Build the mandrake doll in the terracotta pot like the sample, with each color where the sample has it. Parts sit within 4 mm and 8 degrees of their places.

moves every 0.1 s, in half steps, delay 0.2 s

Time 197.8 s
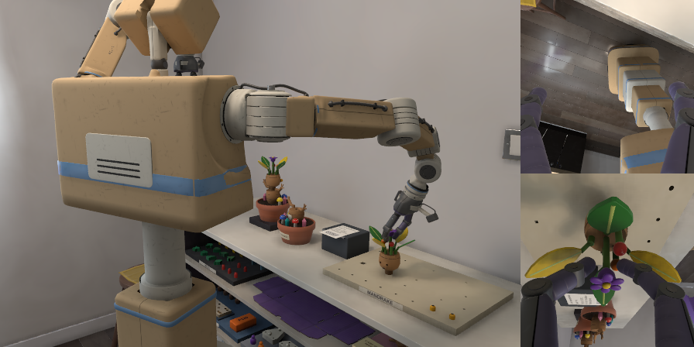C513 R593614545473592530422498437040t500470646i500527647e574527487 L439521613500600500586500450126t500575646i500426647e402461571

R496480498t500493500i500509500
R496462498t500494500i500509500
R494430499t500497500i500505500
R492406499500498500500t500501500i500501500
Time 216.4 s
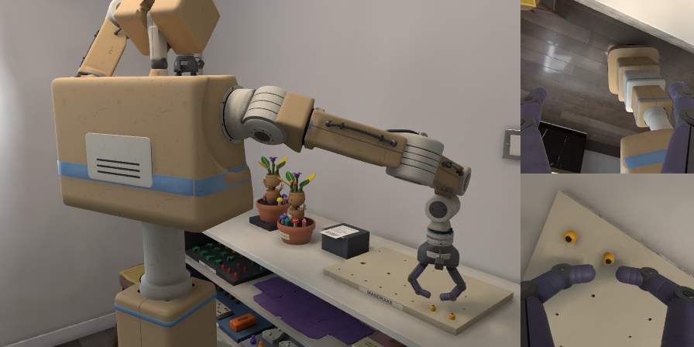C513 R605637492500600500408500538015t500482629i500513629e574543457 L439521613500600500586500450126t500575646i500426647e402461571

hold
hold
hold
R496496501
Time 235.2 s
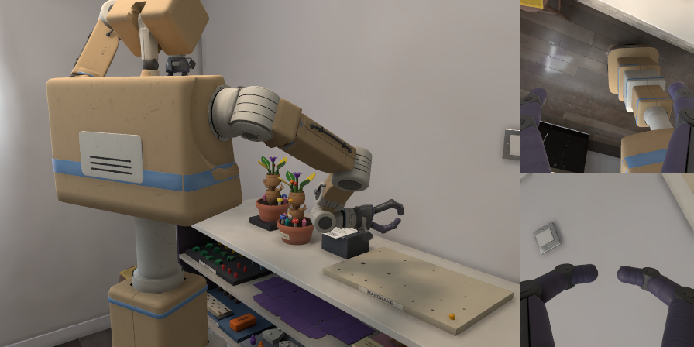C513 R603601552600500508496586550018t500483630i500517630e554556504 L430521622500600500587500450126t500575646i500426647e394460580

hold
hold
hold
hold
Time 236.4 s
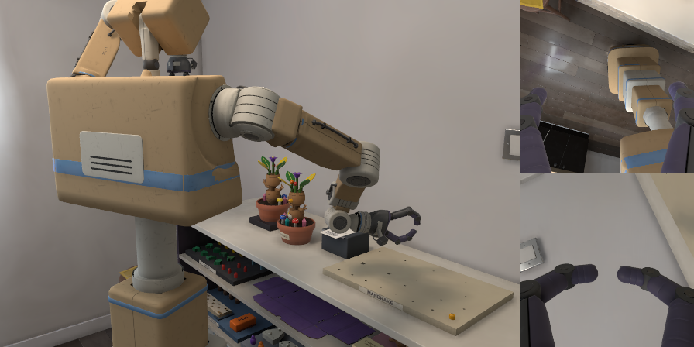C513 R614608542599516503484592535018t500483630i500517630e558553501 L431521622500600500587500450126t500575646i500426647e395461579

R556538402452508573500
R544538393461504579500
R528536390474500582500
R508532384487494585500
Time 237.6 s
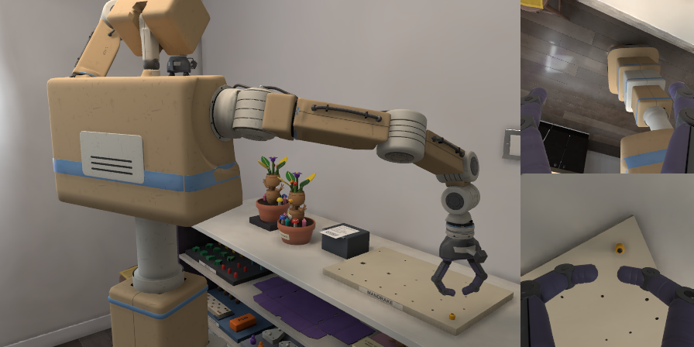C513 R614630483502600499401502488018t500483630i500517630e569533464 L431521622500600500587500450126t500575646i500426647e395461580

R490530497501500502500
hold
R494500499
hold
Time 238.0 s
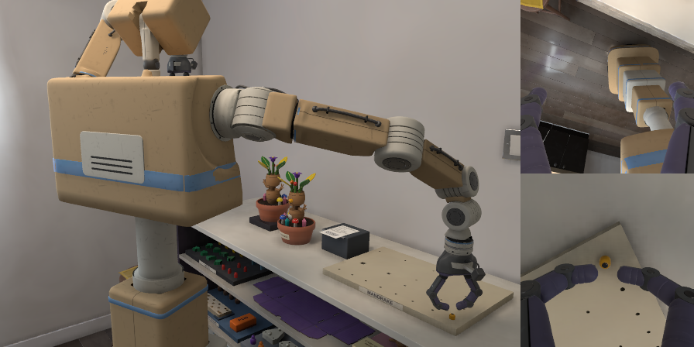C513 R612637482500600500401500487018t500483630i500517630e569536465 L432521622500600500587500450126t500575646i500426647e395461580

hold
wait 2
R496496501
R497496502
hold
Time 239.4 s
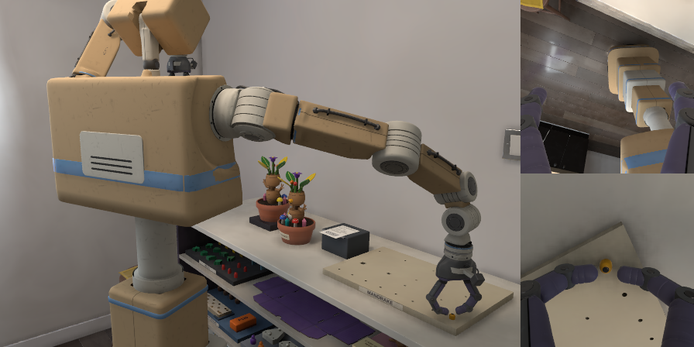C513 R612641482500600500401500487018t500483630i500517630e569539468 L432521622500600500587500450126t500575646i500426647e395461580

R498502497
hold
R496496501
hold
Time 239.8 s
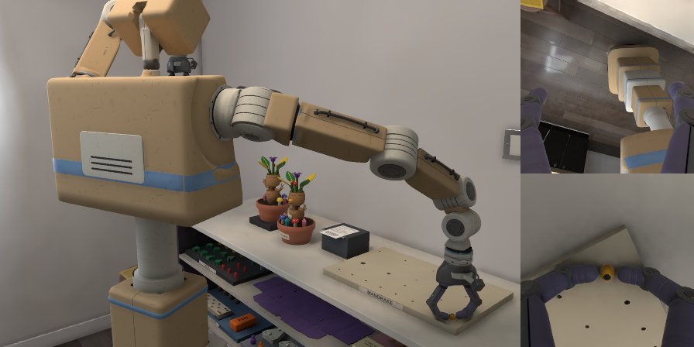C513 R613643482500600500401500487018t500483630i500517630e568541470 L432521622500600500587500450126t500575646i500426647e395461580

Rt500505500i500496500
hold
Ri500496500
Rt500498500i500500501
Rt500503497i500492495
Rt500510494i500483490
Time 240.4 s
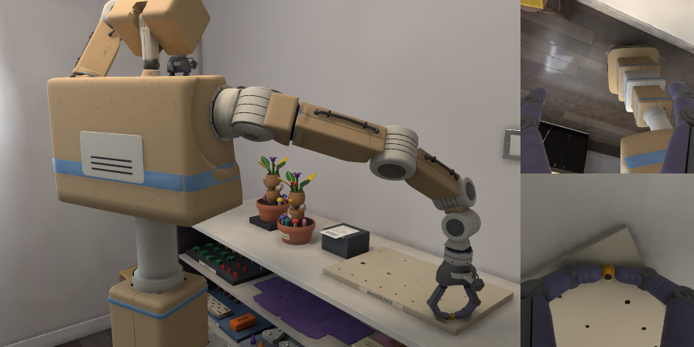C513 R613643483500600500401500487011t500487630i500515630e568541470 L432521622500600500587500450126t500575646i500426647e395461580

Rt500514491i500478485
Ri500480487
Rt500514492i500479487
R494494499
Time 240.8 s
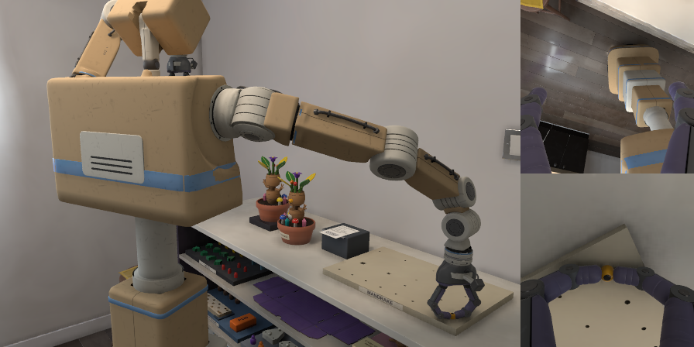C513 R613643483500600500401500487008t500487629i500512629e568541470 L432521622500600500587500450126t500575646i500426647e395461580

R496492498t500514491
R496488498i500478486
R496488498
hold
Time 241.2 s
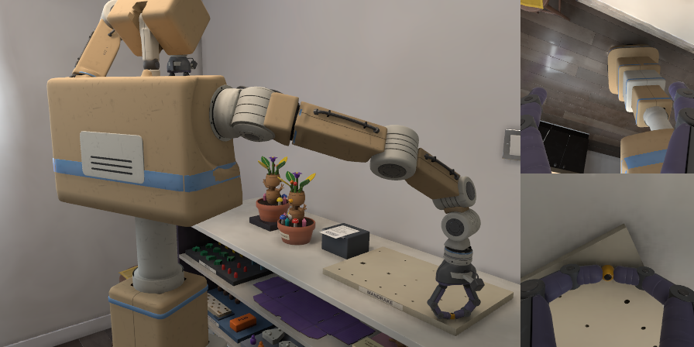C513 R613643483500600500401500487008t500488629i500513630e568541470 L432521622500600500587500450126t500575646i500426647e395461580

hold
hold
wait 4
R494488499
R494480499
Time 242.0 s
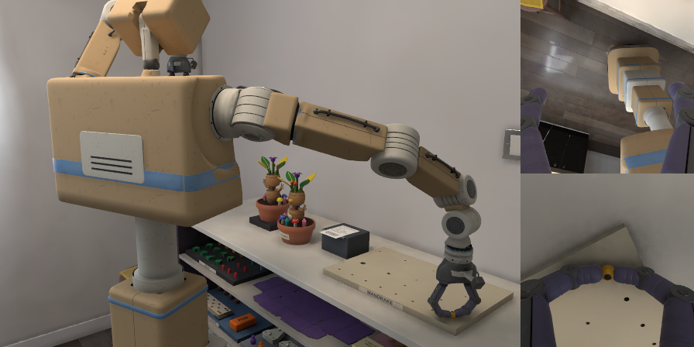C513 R613642483500600500401500487008t500488629i500512630e568540469 L432521622500600500587500450126t500575646i500426647e395461580

R494476499
R496470498
R496452498
R496432501
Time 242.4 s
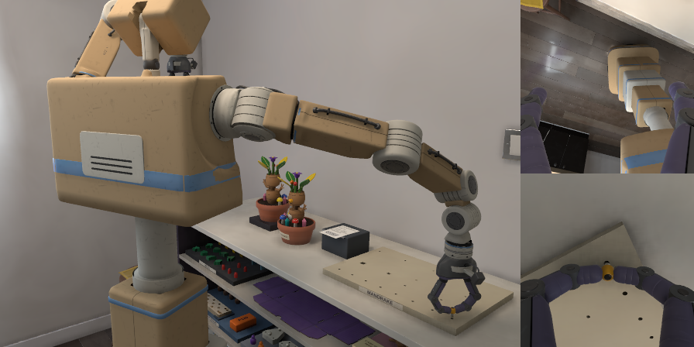C513 R613638482500600500401500488008t500488629i500512630e569537466 L432521622500600500587500450126t500575646i500426647e395461580

R494424499
R494424499
R494444499
R497464500
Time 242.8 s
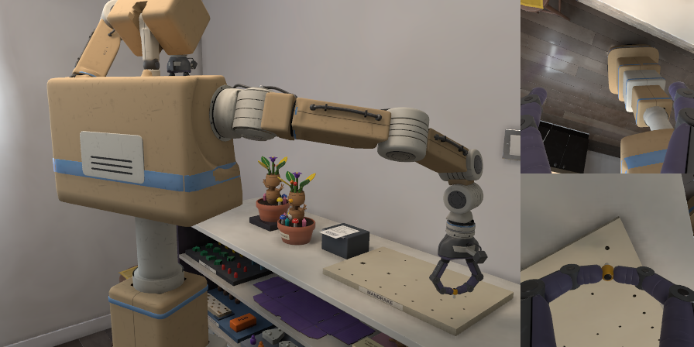C513 R613625482500600500401500488008t500488629i500512630e569531461 L432521622500600500587500450126t500575646i500426647e395461580

R497482500
hold
hold
hold
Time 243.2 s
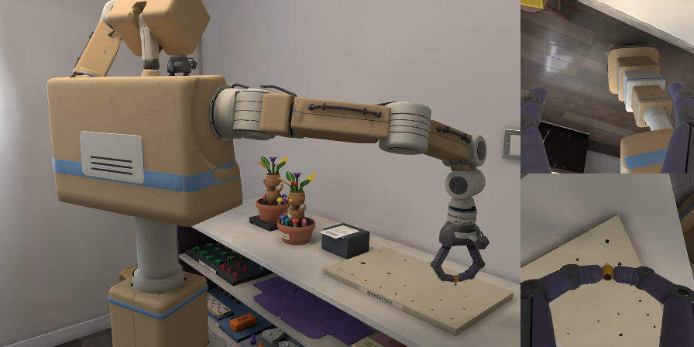C513 R613619482500600500401500487008t500488629i500512630e569528459 L432521622500600500587500450126t500575646i500426647e395461580

B499503502
B497511508
B494522517
B490534526
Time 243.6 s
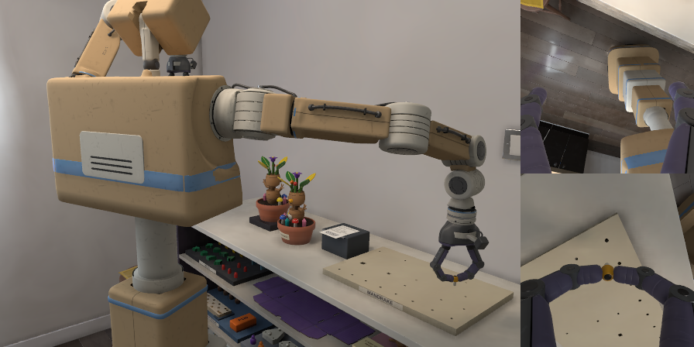C513 R612620483500600500401500487008t500488629i500512630e569528459 L431521622500600500587500451126t500575646i500426647e394461580

B487544533
B485553539
B483559544
R496498498 B481562547
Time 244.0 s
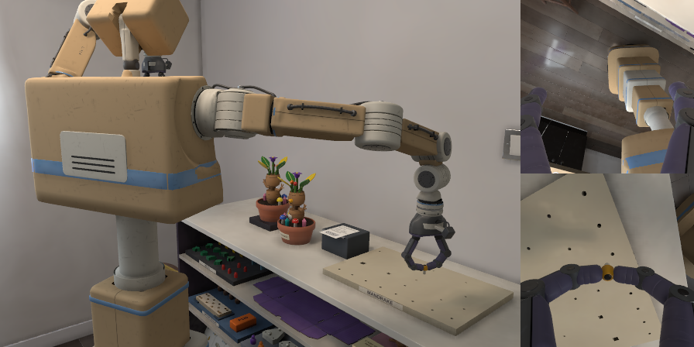C513 R598619501500600500402500479008t500488629i500512630e558527471 L405521625500600500591500458126t500575646i500426647e375461580

B481562547
B482561546
B483557543
B485550538
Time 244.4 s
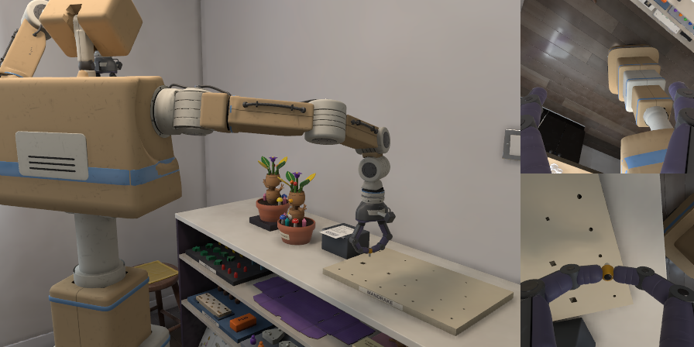C513 R570619529500600500406500466008t500488629i500512630e536528493 L363521625500600500595500470126t500575646i500426647e341461577

B488541532
B491531523
B494519514
hold
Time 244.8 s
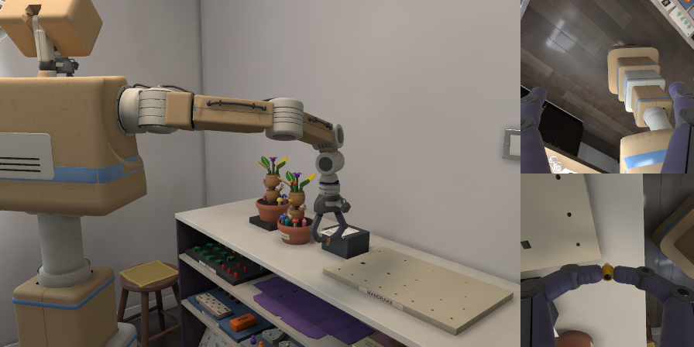C513 R544619548500600500410500456008t500488629i500512630e512528512 L328521621500600500598500481126t500575646i500426647e308461569

hold
hold
hold
hold
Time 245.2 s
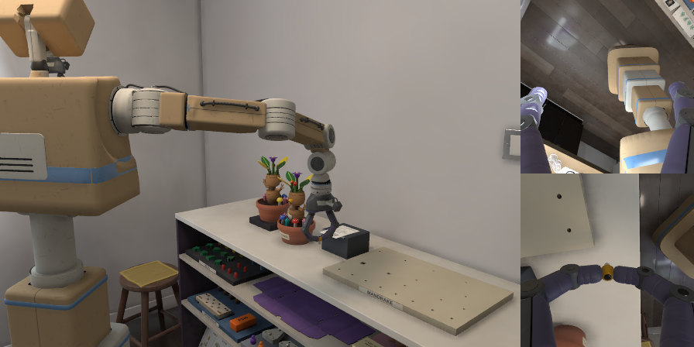C513 R543620549500600500411500455008t500488629i500512630e510528513 L326521621500600500598500482126t500575646i500426647e306461569

R489490508 L490500497
R485492520502498496500
R481492538505496487500
R472490554508492477500
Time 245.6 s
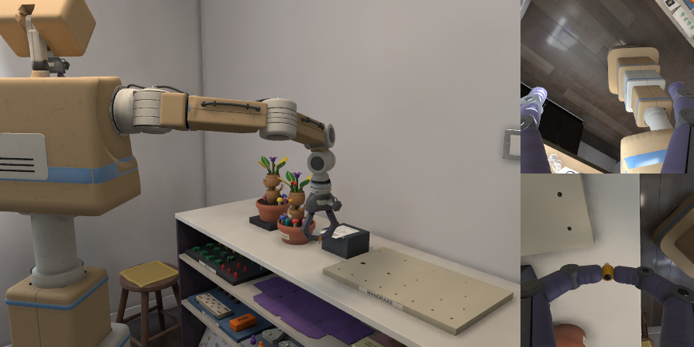C513 R542619551500600500411500455008t500488629i500512630e510528513 L326521621500600500598500482126t500575646i500426647e305461569

R464486567515488462500
R458484576520484449500
R456482580520482442500
R454484581519482440500
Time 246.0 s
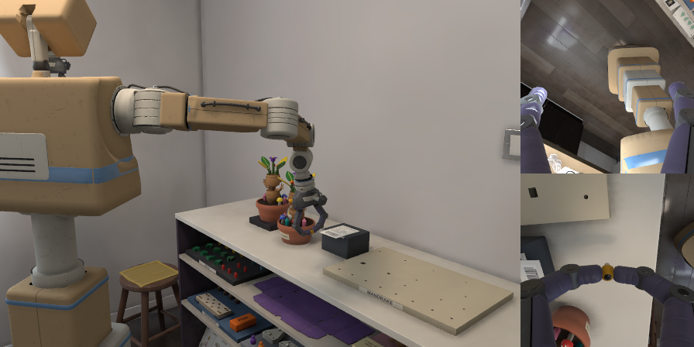C513 R537617565526596510418527449008t500488629i500512630e510527510 L326521621500600500598500482126t500575646i500426647e306461569

R457486582518482438500
R461486579518484438500
R459486580515486435500
R461486579513488435500 L497498495
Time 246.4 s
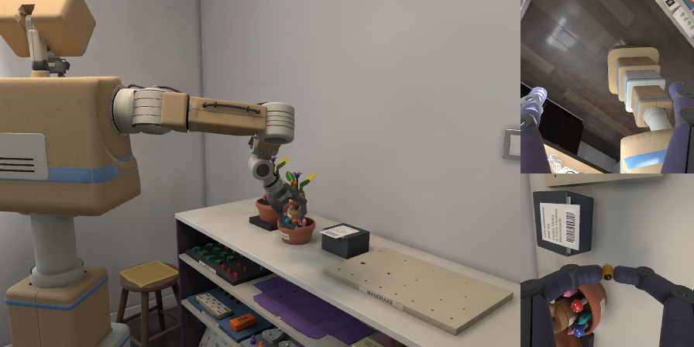C513 R530614581557578525441561446008t500488629i500512630e509530517 L326521621500600500598500482126t500575646i500426647e306461569

R461486584513488435500
R460488582511490436500e410580591
R461490577508494435500e401572585
R463490575507498437500e385558586
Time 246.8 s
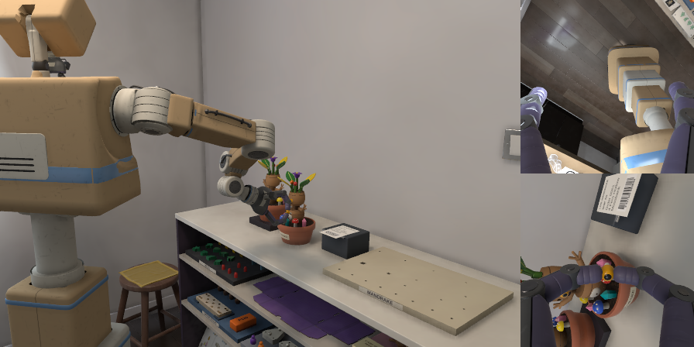C513 R523611599582543538479584449008t500488629i500512630e498543539 L326521621500600500598500482126t500575646i500426647e306461569

R469486574505498448500
R477484565505498465500
R491482550503500480500
R507486534501500492500t500514491i500478484
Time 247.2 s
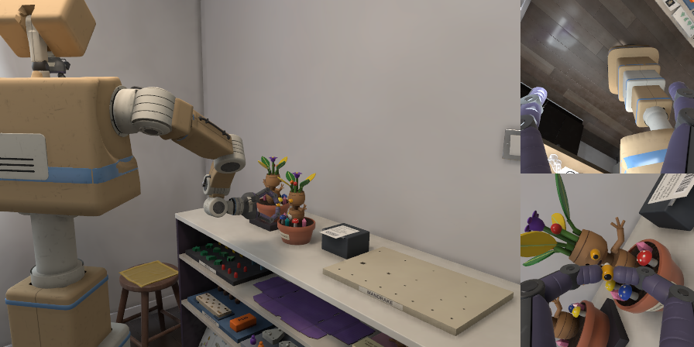C513 R516609615591507541515587453008t500488629i500512630e476555555 L326521621500600500598500482126t500575646i500426647e306461568

R520492518
R522494511
R515494504
hold
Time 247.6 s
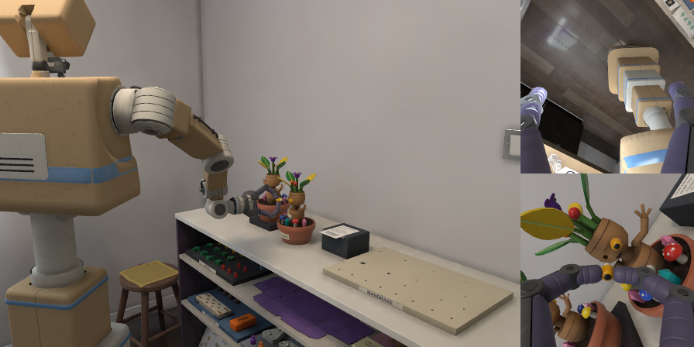C513 R517608622591500541520587454008t500488629i500512630e466556561 L326521621500600500598500482126t500575646i500426647e306461568

hold
R499496496
R500496497
R503496500
R505496504
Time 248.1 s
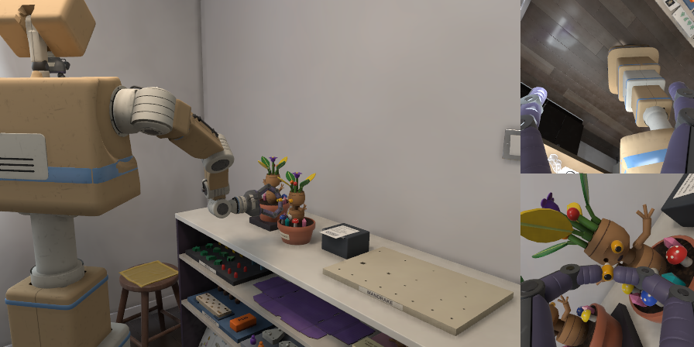C513 R519608623591501541520587454008t500488629i500512630e466556561 L326521621500600500598500482126t500575646i500426647e306461568

R507496507500500503500
R507496507
R502496503498500501500
R499496498
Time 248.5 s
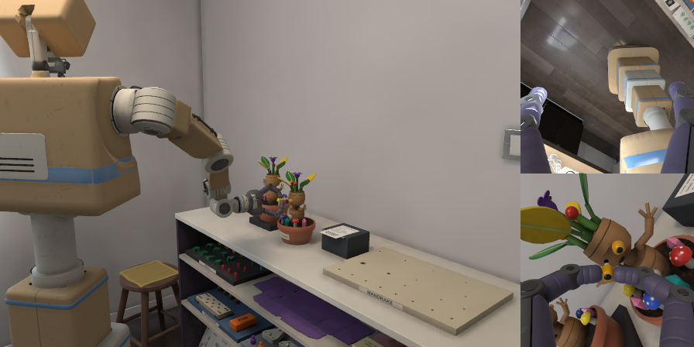C513 R520608625591502541519587454008t500488629i500512630e466556562 L326521621500600500598500482126t500575646i500426647e306461568

hold
hold
R500496497
R504496499498500501500
R508496501
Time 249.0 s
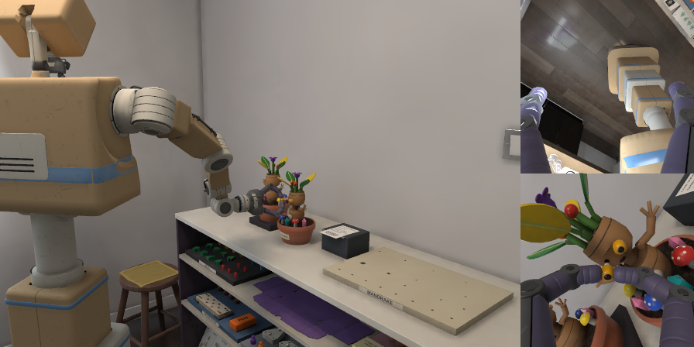C513 R521608625591502541519586453008t500488629i500512630e465555562 L326521621500600500598500482126t500575646i500426647e306461568

R507494500501502502500
R504496499
R502496499500500500500
R502494499
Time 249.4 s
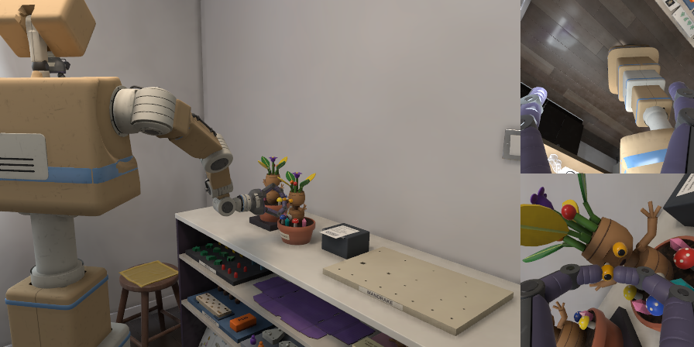C513 R523608626592503540518586453008t500488629i500512630e465555562 L326521621500600500598500482126t500575646i500426647e306461568

hold
R502496496
R500496497
hold
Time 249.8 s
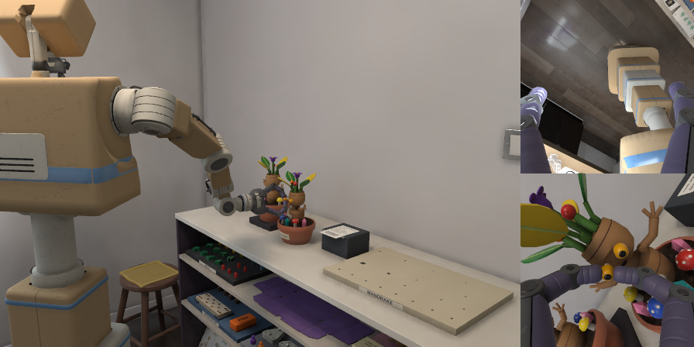C513 R523608626591503540518586453008t500488629i500512630e465555562 L326521621500600500598500482126t500575646i500426647e306461568

hold
hold
hold
hold
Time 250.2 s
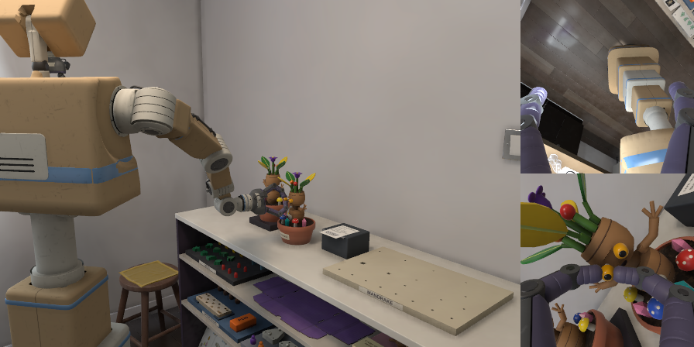C513 R523608626591503540518586453008t500488629i500512630e465556562 L326521621500600500598500482126t500575646i500426647e306461568

hold
hold
hold
hold
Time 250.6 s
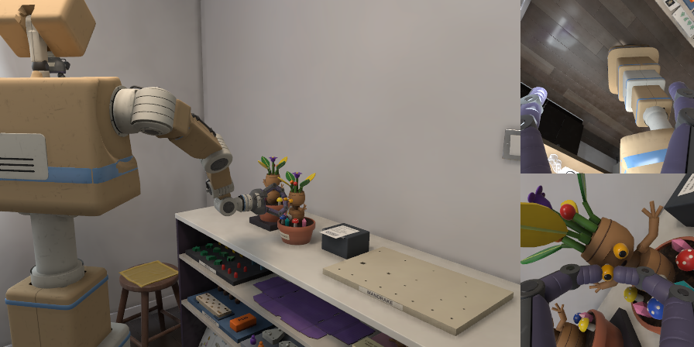C513 R523608626591503540518586453008t500488629i500512630e465556562 L326521621500600500598500482126t500575646i500426647e306461568

R500496497
R504494499
R508494501
R508494501
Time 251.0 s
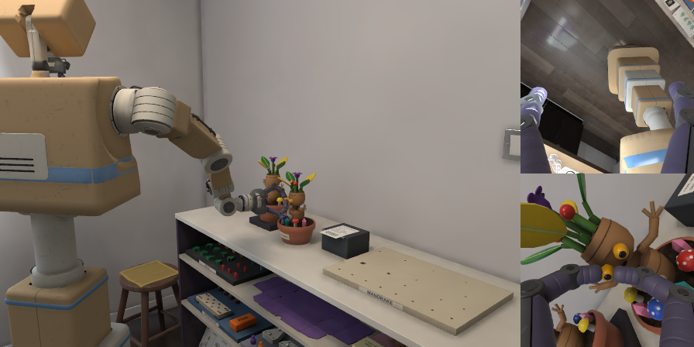C513 R524608627591503540518586453008t500488629i500512630e465556562 L326521621500600500598500482126t500575646i500426647e306461568

R504496499
hold
hold
hold
